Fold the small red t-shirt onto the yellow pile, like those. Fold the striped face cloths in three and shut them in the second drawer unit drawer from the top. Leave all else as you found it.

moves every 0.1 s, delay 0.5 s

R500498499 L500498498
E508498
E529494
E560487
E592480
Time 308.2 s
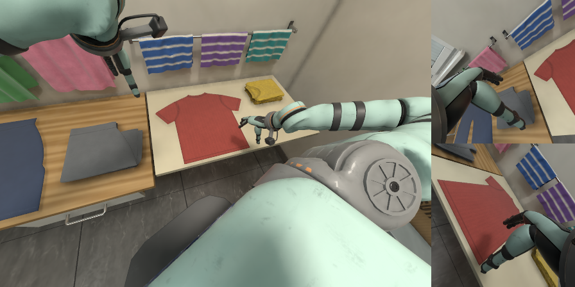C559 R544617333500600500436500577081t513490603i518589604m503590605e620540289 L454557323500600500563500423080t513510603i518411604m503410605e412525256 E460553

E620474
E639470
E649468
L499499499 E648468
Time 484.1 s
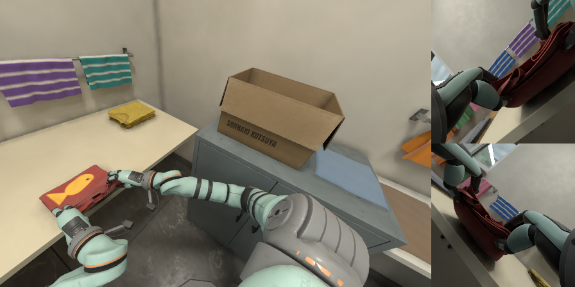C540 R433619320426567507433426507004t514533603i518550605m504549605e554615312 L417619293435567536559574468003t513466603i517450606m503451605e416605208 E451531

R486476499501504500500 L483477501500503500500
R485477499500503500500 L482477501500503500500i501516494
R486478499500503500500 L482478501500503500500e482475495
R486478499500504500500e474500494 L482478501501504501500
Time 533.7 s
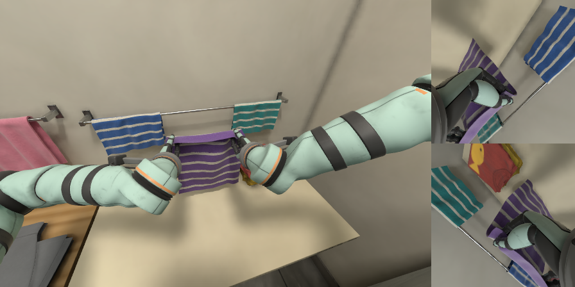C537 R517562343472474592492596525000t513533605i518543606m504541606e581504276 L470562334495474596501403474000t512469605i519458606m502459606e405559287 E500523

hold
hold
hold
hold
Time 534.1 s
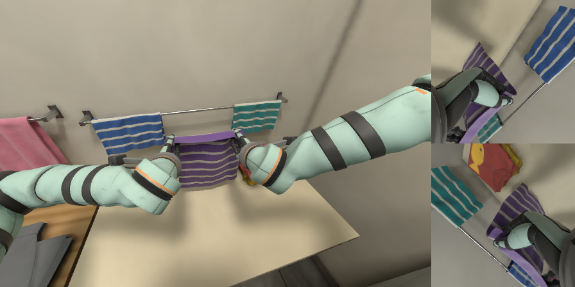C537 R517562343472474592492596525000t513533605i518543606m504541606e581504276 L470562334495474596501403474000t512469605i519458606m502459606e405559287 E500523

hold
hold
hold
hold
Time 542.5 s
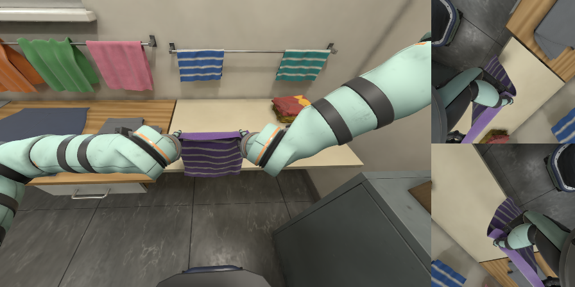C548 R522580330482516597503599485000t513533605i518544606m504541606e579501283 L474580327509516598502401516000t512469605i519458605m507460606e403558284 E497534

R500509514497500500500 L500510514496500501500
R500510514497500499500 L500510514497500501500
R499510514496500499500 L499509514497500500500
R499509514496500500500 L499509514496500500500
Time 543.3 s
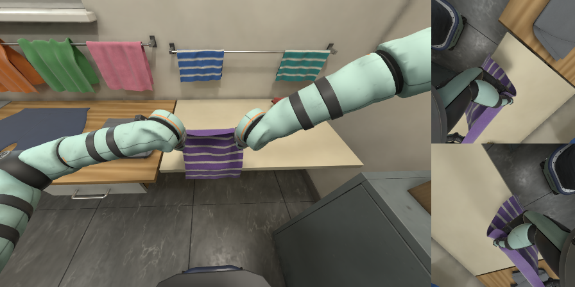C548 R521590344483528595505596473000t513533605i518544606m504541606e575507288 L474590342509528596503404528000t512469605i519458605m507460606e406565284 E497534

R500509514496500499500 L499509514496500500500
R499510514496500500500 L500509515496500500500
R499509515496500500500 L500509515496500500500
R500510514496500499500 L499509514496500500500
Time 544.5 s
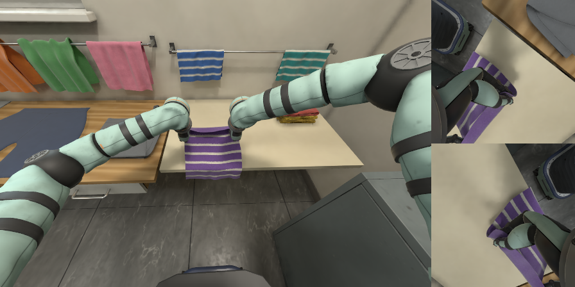C548 R520606365484546588508589455000t513534605i518543606m504541606e568523297 L473606363508546588504411546000t512469605i519458605m507460606e418569289 E497534

R500499500e496503501
hold
hold
hold
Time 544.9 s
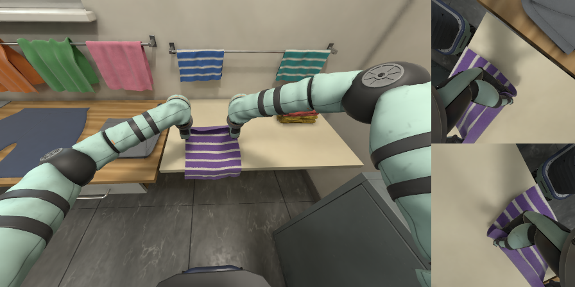C548 R520609370484550585509586450000t513534605i518543606m504541606e566530299 L473609368508550586504413550000t512469605i519458605m507460606e422569290 E497534

L500499499
hold
hold
hold
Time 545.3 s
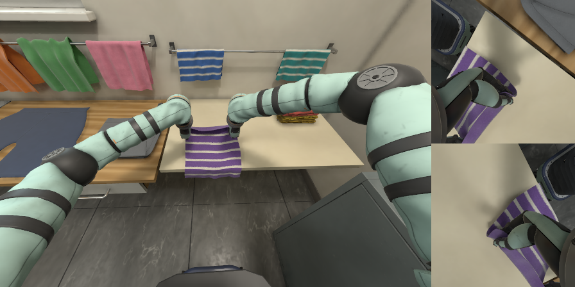C548 R520609370484550585509586451000t513534605i518543606m504541606e565529299 L473609368508550586504413550000t512469605i519458605m507460606e423569290 E497534

hold
L500498499
hold
hold
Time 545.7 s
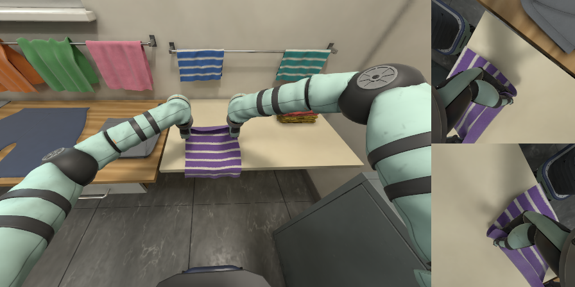C548 R520609370484550585509586451000t513534605i518543606m504541606e565529299 L473609368508550586504413550000t512469605i519458605m507460606e423569290 E497534

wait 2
R500500500 L500500501
R500502502 L499501503
R500503505501501500500 L499503505500500501500
R500505507 L500505507
R500506507 L499506508
R500505507 L499505507
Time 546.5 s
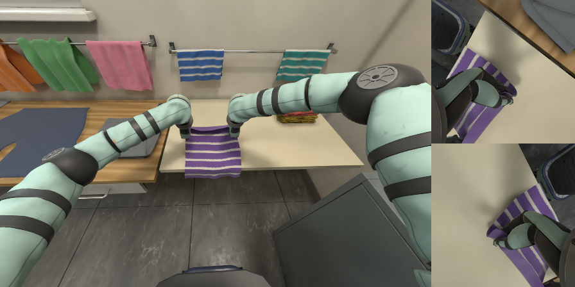C548 R520609370484550585509586451000t513534605i518543606m504541606e565530299 L473610368508550586504413550000t512469605i519458605m507460606e423569290 E497534

R500504507 L499504507
R499504508 L499504508
R499505508 L500504508
R500505508 L500504508
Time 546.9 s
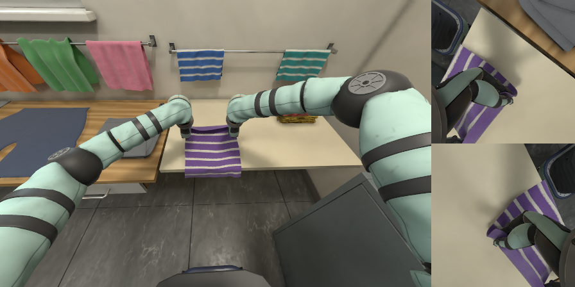C548 R520612373485550585509587451000t513534605i518543606m504541606e563534300 L472612372508550586505414550000t512469605i519458605m507460606e426570291 E497534

R500504508 L499504508
R500503508 L500504508
R500503505 L500502506
R500501503 L499501503
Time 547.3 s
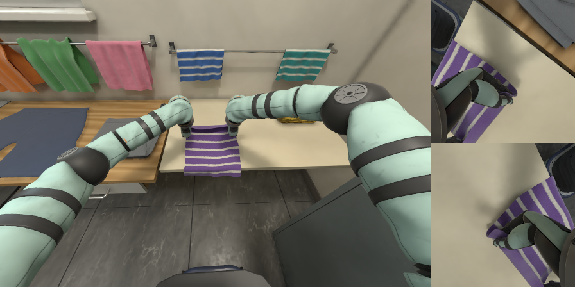C548 R520615378485550585509587451000t513534605i518543606m504541606e561539301 L472615376508550586505414550000t512469605i519458605m507460606e430570291 E497534

R500500501
L500498499
hold
L500498498
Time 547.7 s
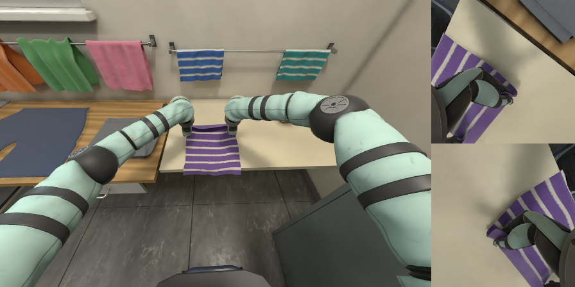C548 R519617382485550585509587451000t513534605i518543606m504541606e559544301 L472618380508550586505414550000t512469605i519458605m507460606e435570292 E497534

hold
hold
hold
hold
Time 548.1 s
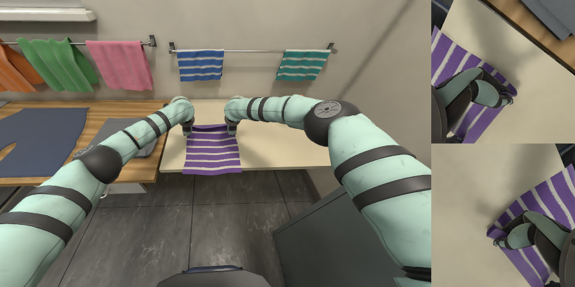C548 R519618383485550585509587451000t513534605i518543606m504541606e558545301 L472618381508550586505413550000t512469605i519458605m507460606e436570292 E497534

R501496496 L500496496
R501494494 L501494494
R501491492 L501492491
R502490490 L501491489
R503491488e505489499 L501492488
R503494487e504490499 L501494487
R502496487499500500500e504493499 L501496486
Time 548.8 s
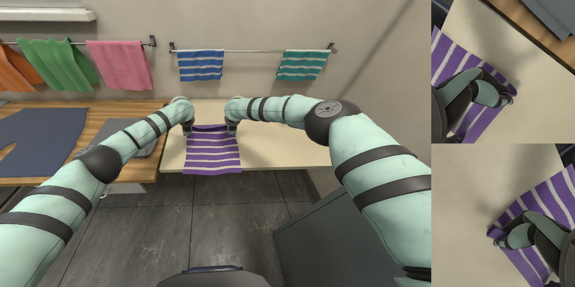C548 R520617382485550585509587451000t513534605i518543606m504541606e559544301 L472617380508550586505413550000t512469605i519458605m507460606e434570292 E497534

R502498486498499500500e504495499 L501498486498500500500
R503501486498500500500e504497499 L501501487
R503502487498500500500 L502502487498500500500
R502503487498500499500 L501503487498500500500
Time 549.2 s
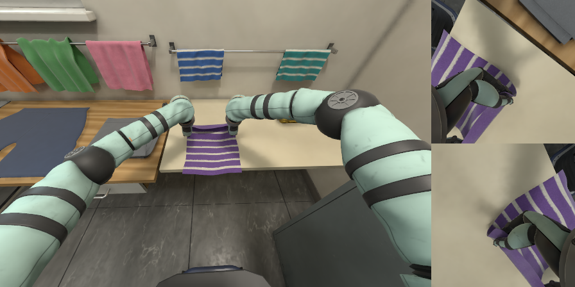C548 R520615378485549586509587451000t513534605i518543606m504541606e562538300 L473615376508550586505413550000t512469605i519458605m507460606e429571291 E497534

R502503488498500499500 L501503488498500500500
R501504487498500500500 L501504488498500500500
R501504487498500500500 L501504487498500500500
R501504488 L501504487
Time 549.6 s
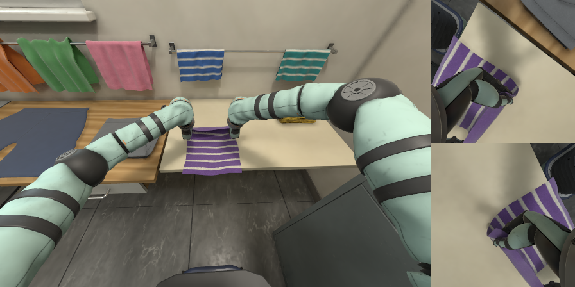C548 R521615373484551584509586450000t513534605i518543606m504541606e565534300 L473615371508552585505414551000t512469605i519458605m507460606e426572290 E497534

R501505488498500499500 L500504488498500500500
R501505488 L500505489
R501505488498500500500 L501506489498500500500
R501506488498500500500 L501506489
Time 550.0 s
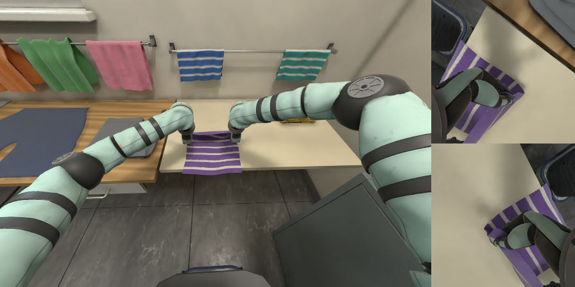C548 R522617367484554583509584447000t513534605i518543606m504541606e566533299 L474618365508554584505416554000t512469605i519458605m507460606e424573289 E497534

R501506489 L501506489498500500500
R500507489499500500500 L500506489
R500507490498500500500 L500507490499500500500
R500506492 L500506492499501500500
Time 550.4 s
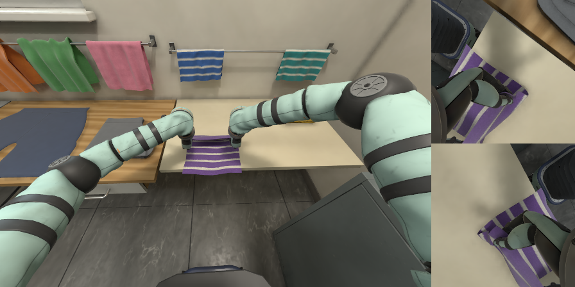C548 R522620363485556582510583445000t513534605i518543606m504541606e567533299 L474621361508556583505417556000t512469605i519458605m507460606e422575288 E497534

R501503494499500499500e496503501 L500503494
R501501496e495502501 L500501497499500500500
hold
hold
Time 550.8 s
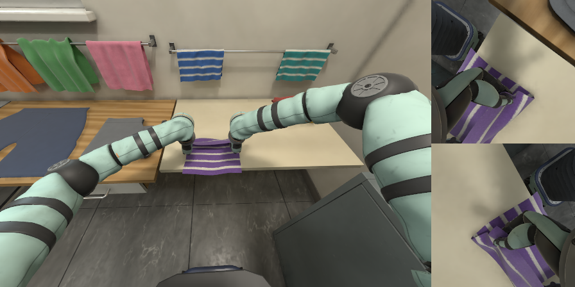C548 R522624358485558580510582443000t513534605i518543606m504541606e567533299 L474624356508558581505418558000t512469605i519459605m507460606e420577287 E497534

hold
hold
R500495500 L500495500
R500492502501500501500 L500492502501500500500
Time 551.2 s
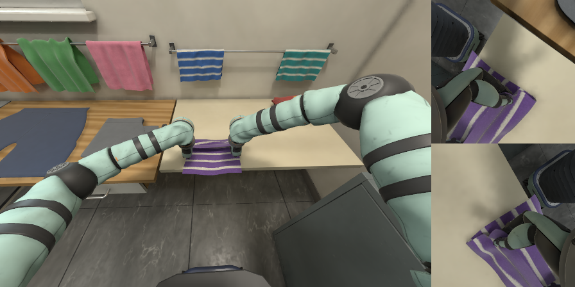C548 R523626357485559579511581442000t513534605i518543606m504541606e566533300 L474626355508559580505419559000t512469605i519459605m507460606e420578286 E497534

R500489505502500501500 L500489505502500500500
R500487507502500500500 L500486507502500500500
R500486509502500500500 L500486508502500500500
R500487509502500500500 L500487509502500500500
R500489510502500501500 L500488510502500500500
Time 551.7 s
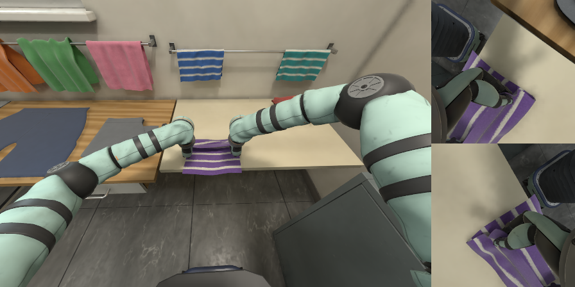C548 R523625357485559580510581442000t513534605i518543606m504541606e566533299 L474625355508559581505419558000t512469605i519459605m507460606e420577287 E497534

R499490511502500501500 L500489511502500500500
R499491512502500500500 L500491512502500500500
R500493512503500500500 L499492513503499500500
R500494513 L499493513
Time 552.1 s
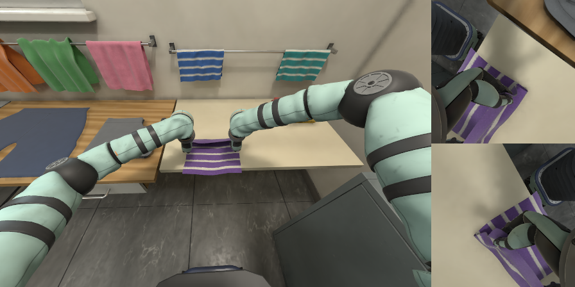C548 R522620361485557581510582444000t513534605i518543606m504541606e567531299 L474620359508557582505418556000t512469605i519459605m507460606e421575288 E497534

R499494514502500501500 L499494513502500500500
R499495514502500501500 L499495513502500500500
R499495513502500500500e492509502 L499496514502500500500
R500497513503500500500e491510502 L499496514503500500500
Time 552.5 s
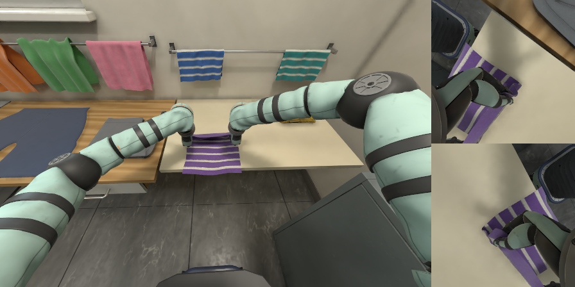C548 R522616367485554583510584447000t513534605i518543606m504541606e566533299 L474616365508554584505416553000t512469605i519459605m507460606e424572289 E497534

R500498514e492513502 L499497513
R499500513 L500499513
R499503513 L500503512501500500500
R500505512 L499505512
